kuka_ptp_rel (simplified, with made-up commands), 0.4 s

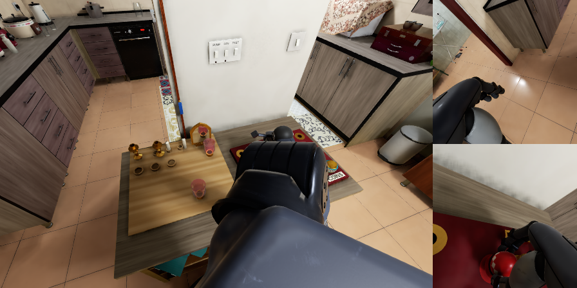R joints -25 16 67 96 23 -63 11, 143 -700 70, 0 0 -100, 35 -94 0, 35, tips 14 20 125, 24 69 125, 6 71 126, -10 43 56, -22 42 51. L joints 60 92 -67 141 52 -69 69, 399 340 297, 0 0 -100, -98 -20 0, 96, tips 15 12 123, 21 -106 124, 4 -106 125, -13 -107 122, -28 -104 102. Torso joints 815. Base. Head -61 47. Camera 88 -70 726, 33 -60 -73, -88 -48 0

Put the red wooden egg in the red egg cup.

R: PTP_REL {A1 -0.02, A2 -0.03, A3 0.01, A4 0.08, A5 0.00, A6 -0.02, A7 0.01}
R: GRIP(46.1)
R: SET_thumb({thumb_x -0.2, thumb_y -8.1, thumb_z 0.2})
R: SET_index({index_x 0.2, index_y 8.2, index_z 0.2})
R: SET_middle({middle_x 0.0, middle_y 8.0, middle_z 0.3})
R: SET_ring({ring_x 0.3, ring_y 0.6, ring_z 0.9})
R: SET_little({little_x -0.3, little_y 0.2, little_z 1.3})
L: PTP_REL {A1 -0.01, A2 0.08, A3 -0.01, A4 -0.01, A5 0.01, A6 0.09, A7 -0.03}
